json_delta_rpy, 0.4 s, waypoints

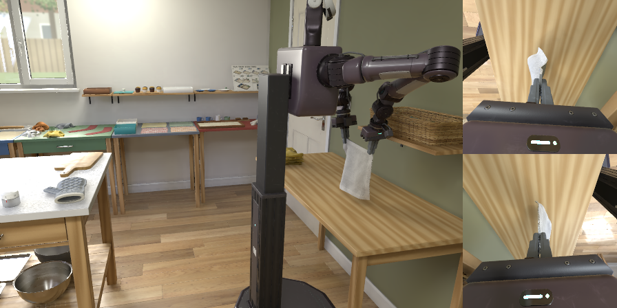R 316 -98 290, 10 34 -93, -99 4 -9, 2. L 320 112 287, 10 -16 -98, 99 0 11, 3. Base. Camera -589 -1359 676, 21 94 -27, 98 -22 0

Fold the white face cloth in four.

{"right": {"position": {"x": -0.4, "y": -2.0, "z": -4.0}, "rotation": {"roll": -0.1, "pitch": 0.0, "yaw": -0.2}, "grip": 0.00}, "left": {"position": {"x": -0.2, "y": 1.9, "z": 0.1}, "rotation": {"roll": 0.3, "pitch": 0.1, "yaw": -0.2}, "grip": 0.00}, "base": {"forward": 0.0, "left": 0.1, "turn_left": 0.0}}
